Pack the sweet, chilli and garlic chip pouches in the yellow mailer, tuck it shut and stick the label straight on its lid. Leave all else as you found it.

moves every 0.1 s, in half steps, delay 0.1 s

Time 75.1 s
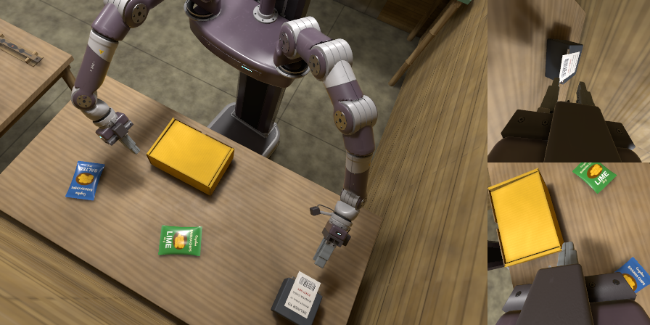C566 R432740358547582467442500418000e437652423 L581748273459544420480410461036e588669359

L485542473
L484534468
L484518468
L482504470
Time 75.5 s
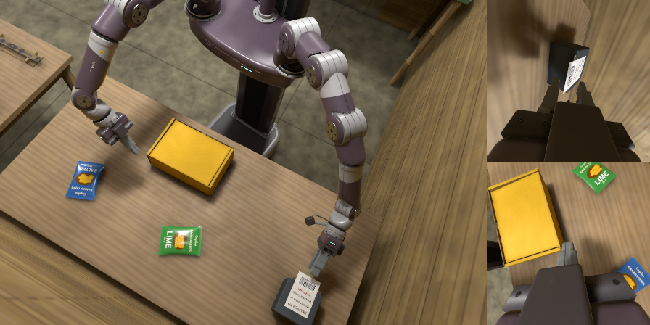C566 R432741358547582467442500418000e437652423 L578756266459544420480410461036e586679357

L485492474
L489488482
L494490491
hold
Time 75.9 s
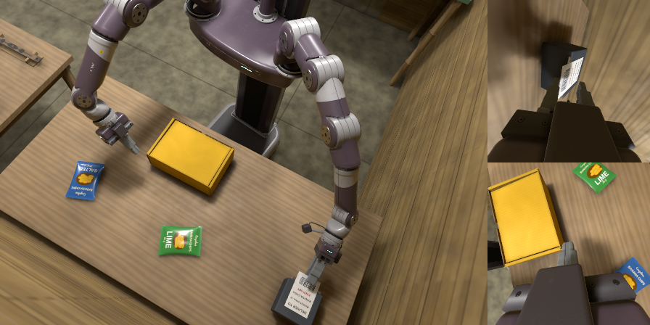C566 R432741358547582467442500418000e437652423 L576755261459544420480410461036e583683355

hold
hold
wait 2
L501496504
hold
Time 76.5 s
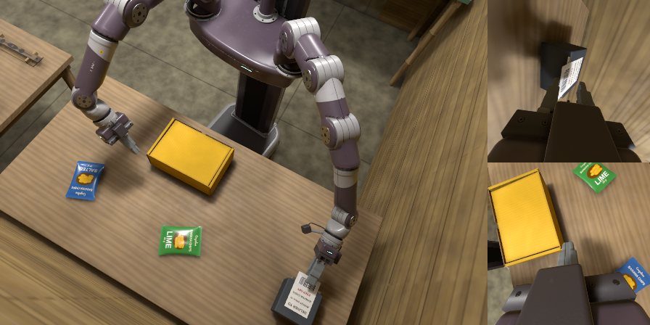C566 R432741358547582467442500418000e437652423 L575755260459544420480410461036e583683355

hold
hold
L500498502500500500464
hold
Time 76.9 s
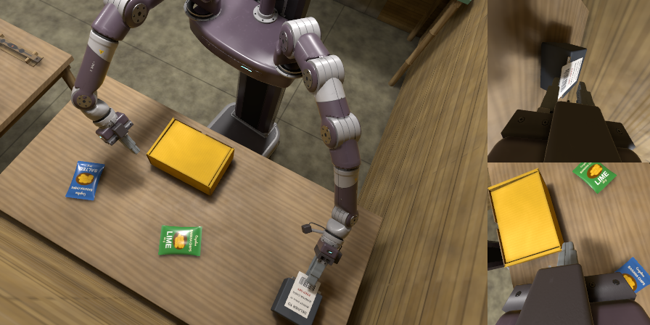C566 R432741358547582467442500418000e437652423 L576755261459544420480410461036e583683355

hold
hold
L499486504
L499468504
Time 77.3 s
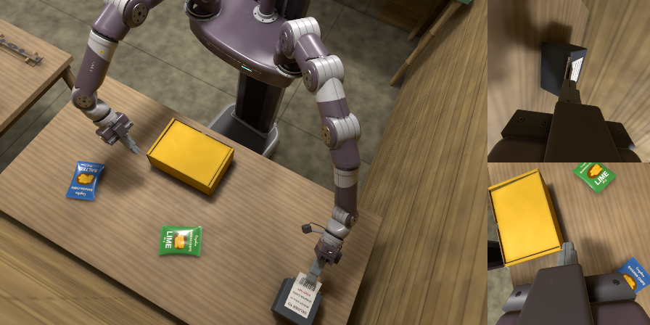C566 R432740358547582467442500418000e437652423 L576755261459544420479410461000e583684355

L501446506
L504426511
L506420511
L504426511
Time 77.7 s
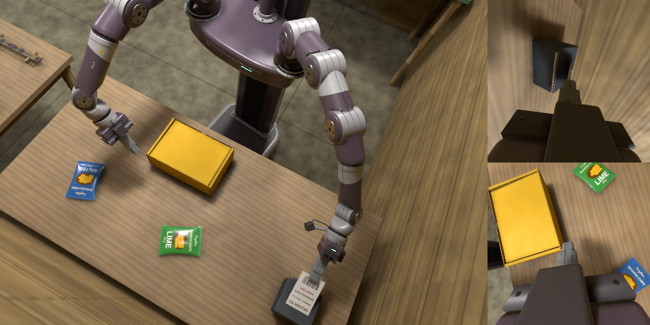C566 R432741358547582467442500418000e437652423 L576746261459544420480410461000e583673355

Re500502498 L503446507e500462510
L501474504500502500500
hold
L500496502
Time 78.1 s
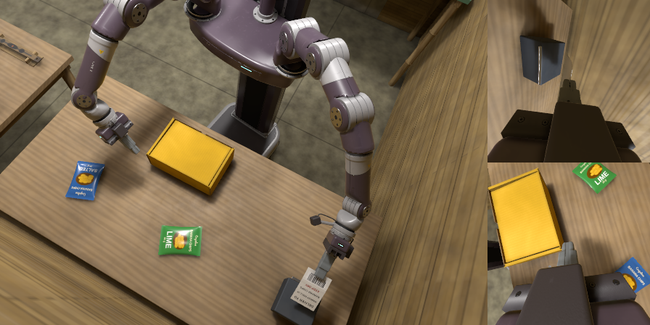C566 R432741358547582467442500418000e437652423 L577735263459544420480410461000e583664357

hold
B496499504
B483497515
B468493529
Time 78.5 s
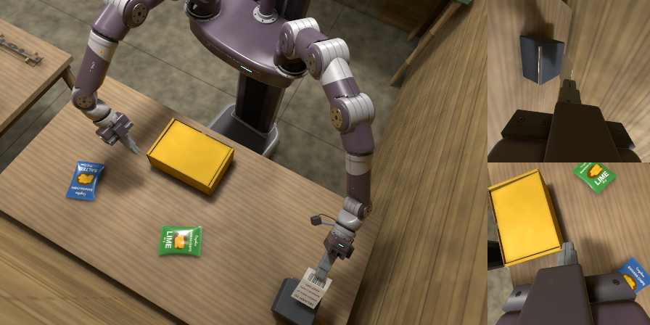C566 R433741358547582467443500418000e437652423 L577735263459544420480410461000e584664358

B457490539
B456490541
B463492533
B480496518
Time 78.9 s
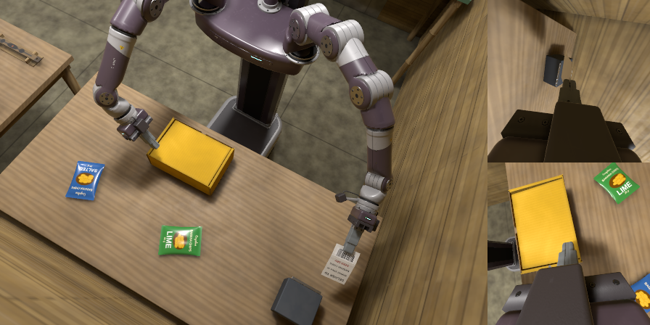C566 R451740365550582472451499413000e448651430 L604734285467544416484410459000e601663379

hold
hold
L495504493
hold
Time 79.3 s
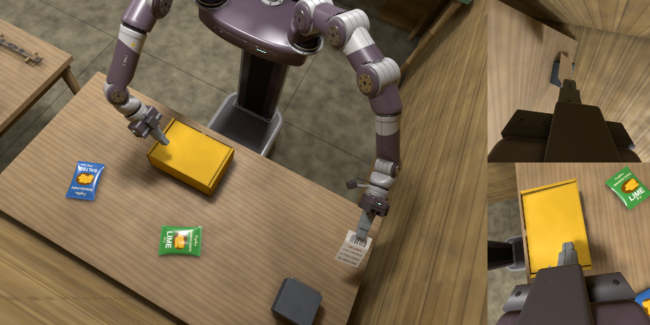C566 R456740367551582473454500411000e451653431 L611735292469544416485410459000e605664386

hold
hold
hold
hold
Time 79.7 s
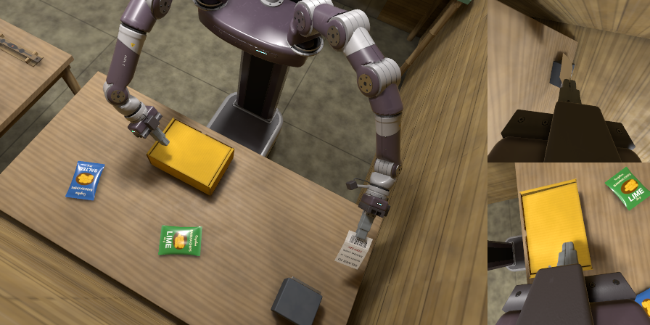C566 R456740367551582473454500411000e451652432 L612735291469544415485410459000e605664386

hold
hold
L476492520
L446488536498500500500
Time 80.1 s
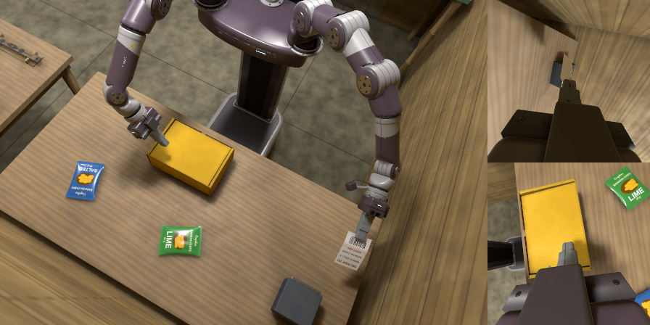C566 R455741366551582473454500411000e451652432 L611735291469544416485410459000e605664386

L421486549498502500500
L409484557496502501500
L404484560496502501500
L404484562
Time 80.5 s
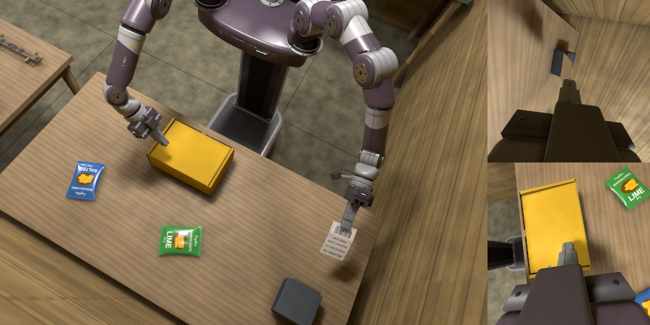C566 R455741367551582473454500411000e451652432 L597733299469542415485409460000e598654388

R499498504 L403486564498502500500
L403488564496504501500
L402488564
L402488562498504500500
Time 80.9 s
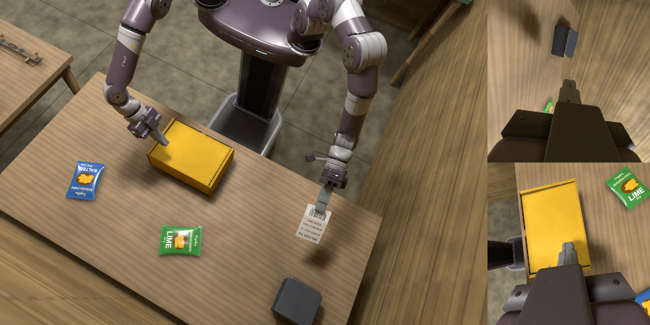C566 R455741367551582473454500411000e451652432 L577730312468540414485409463000e587646391

L403490564498504500500
L403490564
R499496504 L405492567498504502500
L405494567
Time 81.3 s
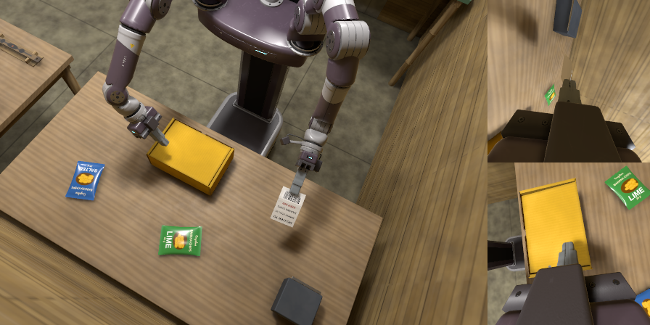C566 R455741367551582473454500411000e451652432 L557729324467539414484408464000e575641395

L405496565498504500500
L403496564500504500500
L405498565500504500500
L405500565500504500500
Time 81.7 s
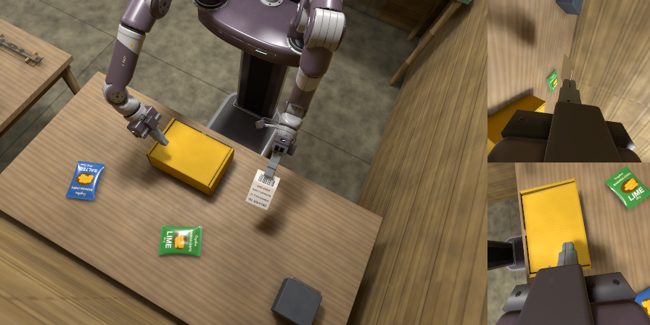C566 R455740367551582473454500411000e451652432 L537728338465539415484408465000e560639400

L405502565502504500500
L406504563502504500500
L408506563502506500500
R499498504 L406506563502506500500
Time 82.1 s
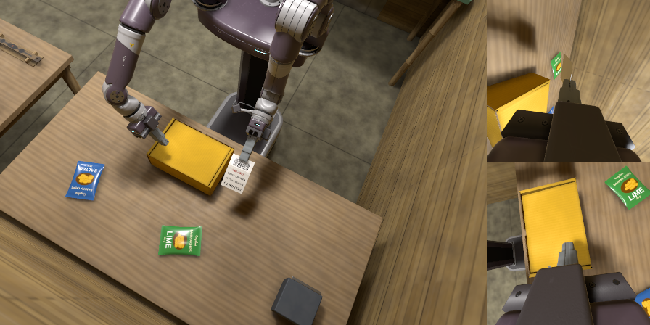C566 R455740367551582473454500411000e451652432 L517729350464540416483408464000e543638407

L406508563504504499500
L404510562504504499500
L404510560504506501500
L409512557502506500500
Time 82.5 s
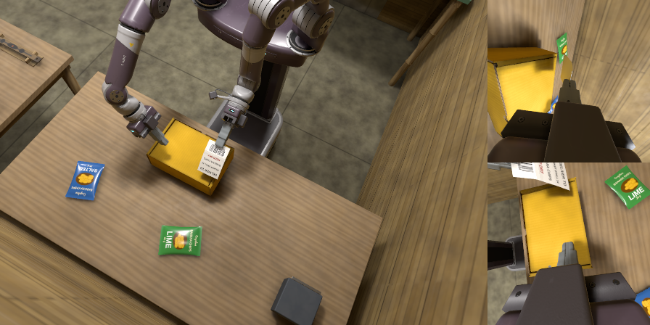C566 R455740367551582473454500411000e451652432 L497731363461542418481409463000e528640418

L423510548502506498500
L440508537
L467504522502502500500
hold
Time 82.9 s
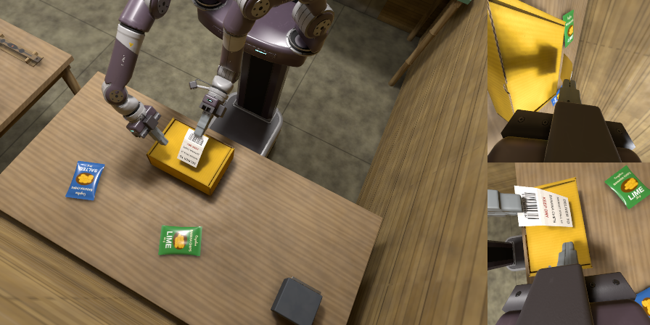C566 R455740367551582473454500411000e451652432 L480733373459543420479410462000e518642427

hold
hold
L502498500
hold
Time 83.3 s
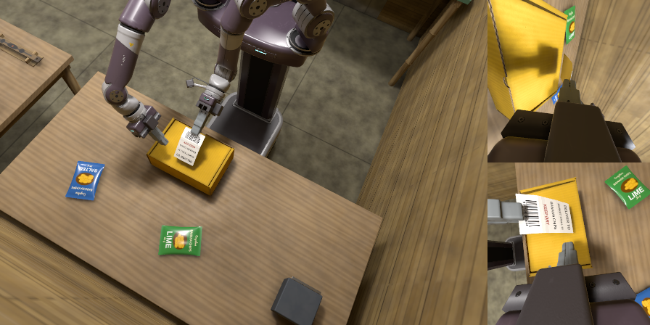C566 R455740367551582473454500411000e451652432 L479734374459544420480410461000e517642428

L502498498
L504500499
hold
hold
hold
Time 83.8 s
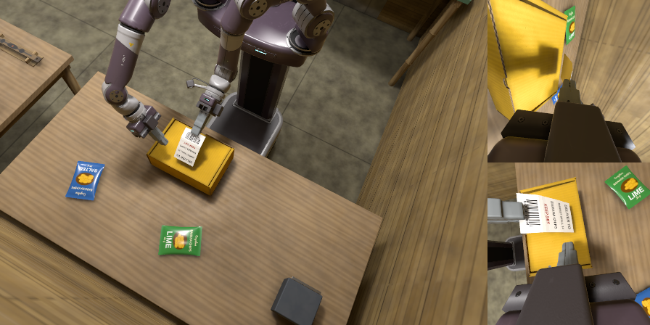C566 R455740367551582473454500411000e451652432 L479734373459544420480410461000e517643428

R509500498 L498514502
R518504493 L496528501500498500500
R522510490 L498534502
R527512489 L502530502
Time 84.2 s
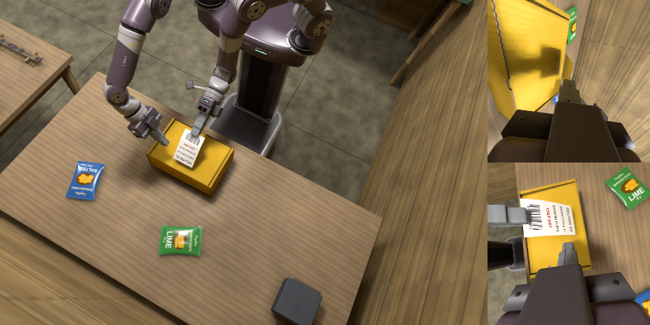C566 R456741366551582473454500411000e452652431 L478737373459544420480410461000e516645428

R529512487 L505526507
R529512486500498500500 L508524512
R529512487 L510524512
R525510489 L508526512
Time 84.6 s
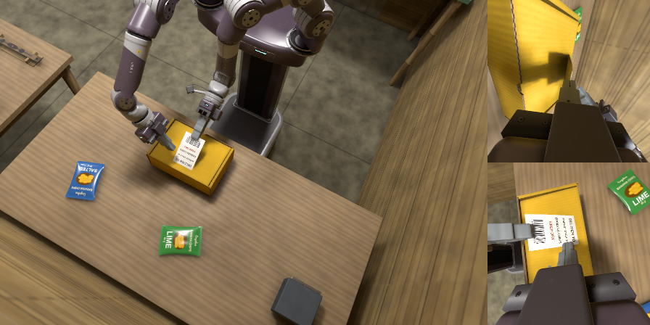C566 R461744363551582474454500411000e455655429 L479743374459544420480410461000e514651428

R520508490 L506526511
R520508490 L506526511
R529516487 L508526510
R536524483 L506524509
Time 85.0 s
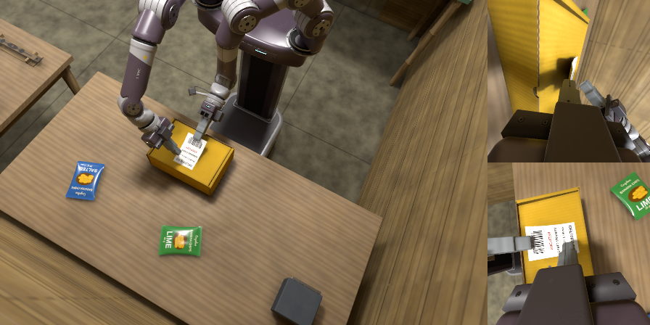C566 R466746361551582474455500411000e457657427 L480749377460544420480410461000e512656428

R534528484 L505516507
R527528489
R515524495
R506520501
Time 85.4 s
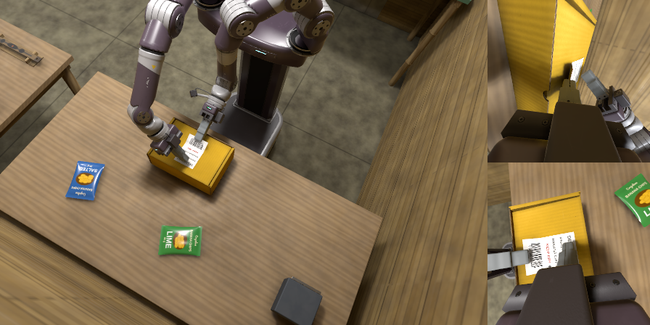C566 R472752358551582474455500411000e461663424 L480753377459544420480410461000e511660428

R502510502
hold
R502506502
hold
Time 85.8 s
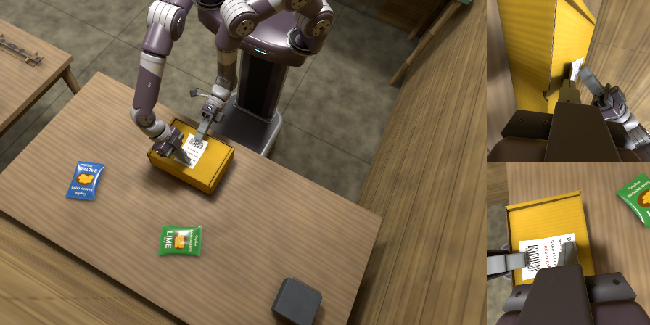C566 R473754357551582474455500411000e461664424 L480752378459543420480410461000e511660428

L502498500500500500515
R502504502
L504498503
L509494514
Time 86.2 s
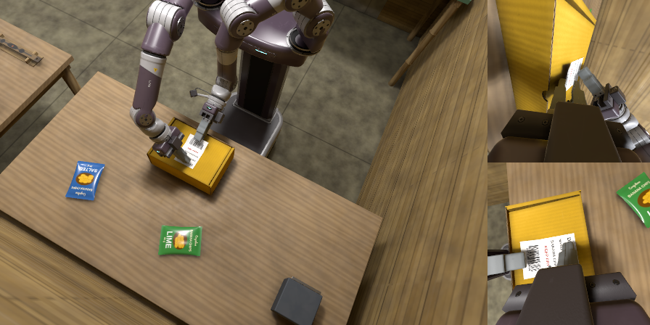C566 R473754357552582474455500411000e461665424 L480752377459543420481410461015e511660428

L515488526
L526476532
L535462527
L556450507
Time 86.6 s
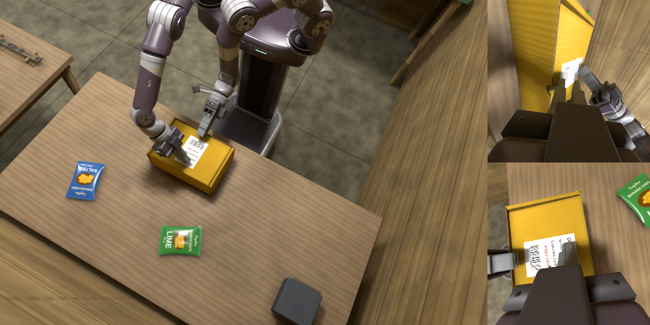C566 R473754357552582474455500411000e461665424 L482751381459544420480410461015e512657431

L573440484
L584442466
L586448458
L575458460
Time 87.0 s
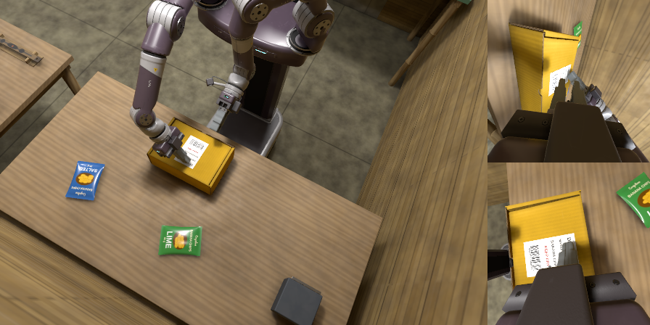C566 R473754357552582474455500411000e461665424 L497739381459544420480410461015e520646428

L559468469
L534482482
hold
hold
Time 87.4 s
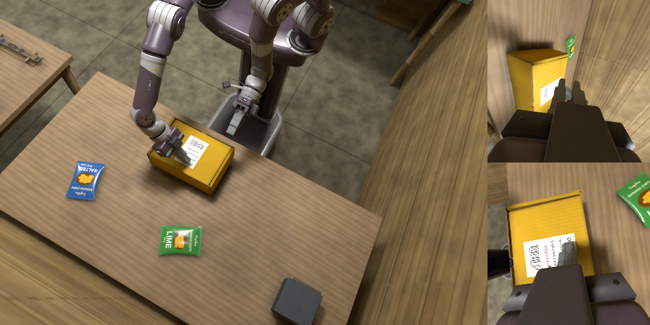C566 R473754357551582474455500411000e461665424 L509733374459544420480410461015e531640420

hold
L502498502500500500500
R504500503
R507488514
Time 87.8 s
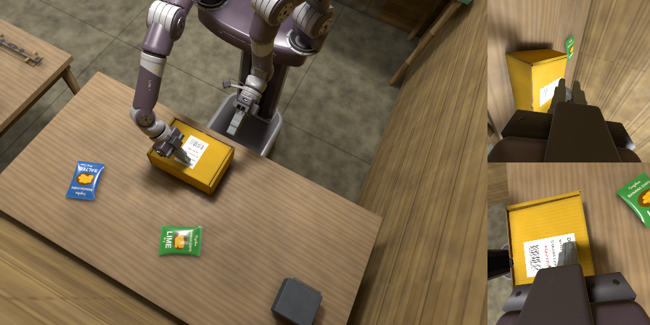C566 R473754357551582474455500411000e461665424 L509732374459544420480410461015e531639420

R515476527
R520480541 L502498502
R525496548
R518514534
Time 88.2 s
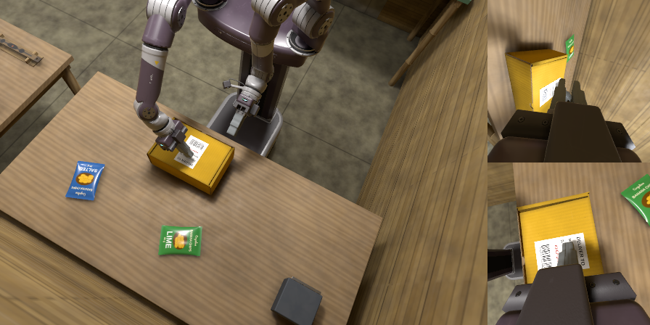C566 R476751363551582474454500411000e462657426 L509732374459544420480410461015e531639420

R507522514
R502518502
R501504504
R507486514
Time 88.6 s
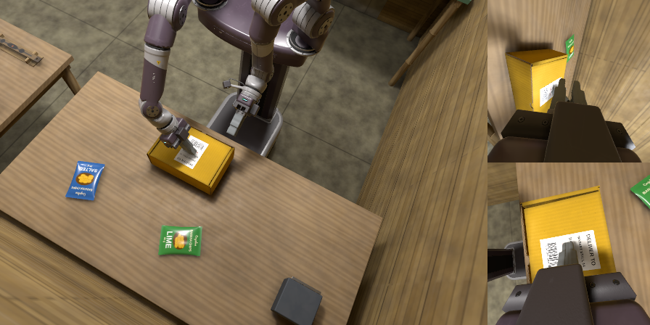C566 R477754366551582474455500411000e463657426 L509732374459544420480410461015e531639420

R513472527
R520478541
R525498548
R518518534
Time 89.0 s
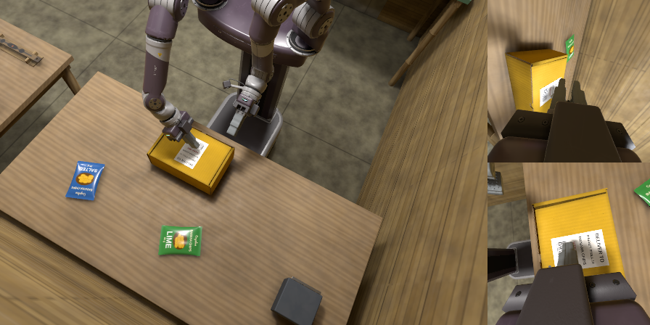C566 R480751372551582474454500411000e464651429 L509732374459544420480410461015e531639420

R507526514
R502520502
hold
hold
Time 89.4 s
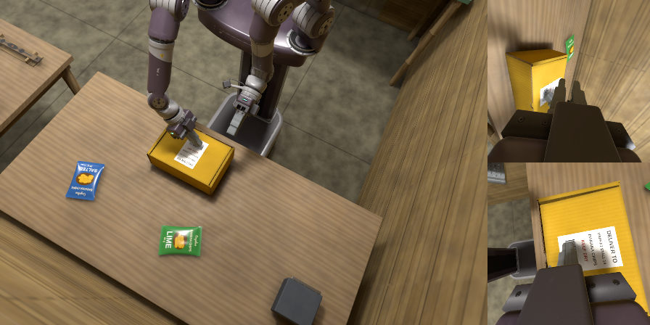C566 R482755375551582474455500411000e464652429 L509732374459544420480410461015e531639420

R495476505500500500540 L518484491500500500540
R487448512500500500540 L535468480500500500540
R466430528500500500540 L543460478500500500524
R447428549500500500520 L542464484
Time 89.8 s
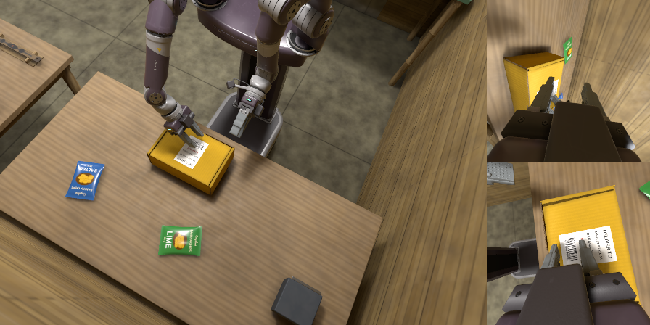C566 R480748376551582474454500411054e464648431 L514728371459544420480410461056e535636418

R433430558 L526478491
R431434558
R439444549
R454456538
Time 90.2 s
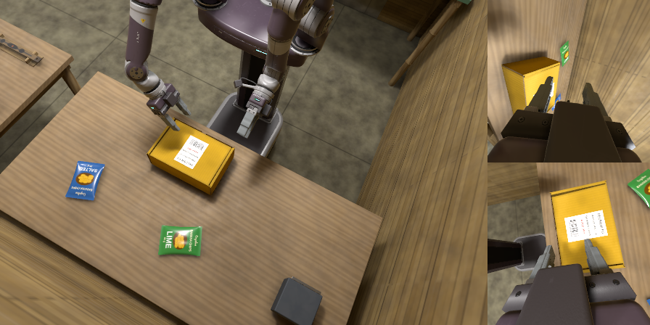C566 R468736386551582473454499411060e458635440 L519725370459544420480410461060e542632417

R475474522
hold
hold
hold
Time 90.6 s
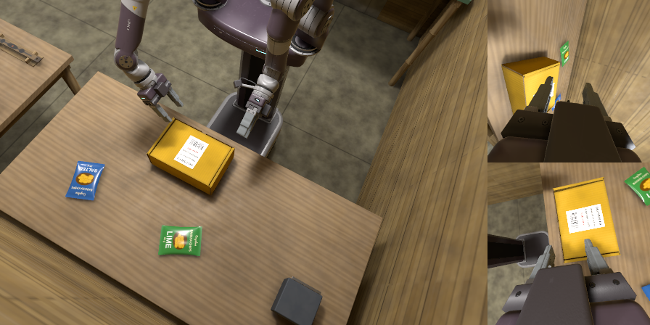C566 R462730391551582473454500411060e455631445 L518725370459544420480410461060e542632417

hold
hold
hold
hold
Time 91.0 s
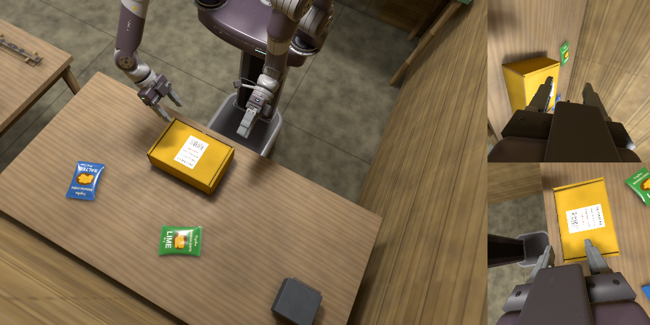C566 R462730391551582474454500411060e455631445 L518725370459544420480410461060e542632417

hold
hold
hold
hold
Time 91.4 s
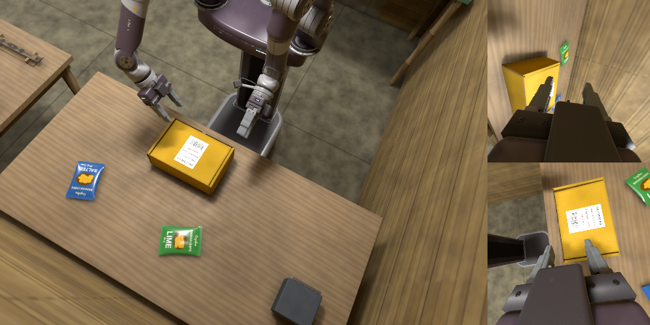C566 R462730391551582474454500411060e455631445 L518725370459544420480410461060e542632417

done
